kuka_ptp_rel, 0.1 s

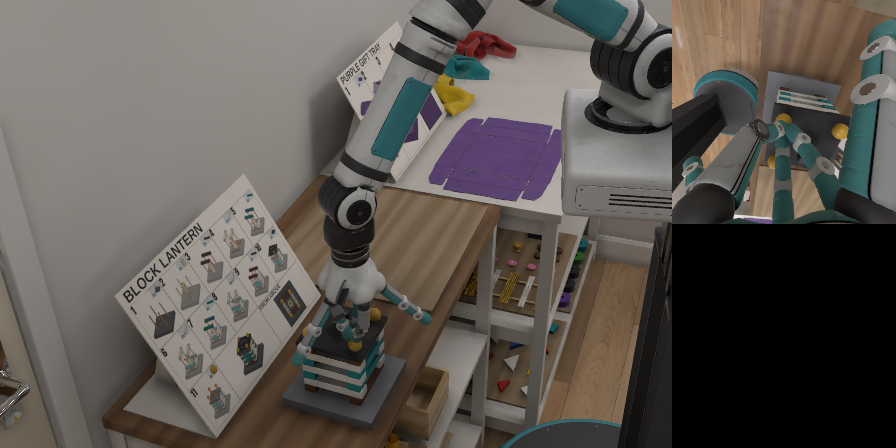R joints -39 47 101 0 32 93, 479 335 171, 0 0 -100, 58 -82 0, 0, tips 0 -6 146, 112 -36 130, 6 5 149, -6 5 149, -113 -37 129. Torso joints 865. Base. Camera 230 1394 1074, 21 -82 -54, -98 -22 -5

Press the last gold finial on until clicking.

PTP_REL {A1 0.00, A2 0.72, A3 -0.34, A4 0.00, A5 -0.36, A6 0.00}
SET_thumb({thumb_x 0.0, thumb_y -7.3, thumb_z 5.2})
SET_middle({middle_x 3.9, middle_y 5.4, middle_z 4.1})
SET_ring({ring_x -3.9, ring_y 5.4, ring_z 4.5})
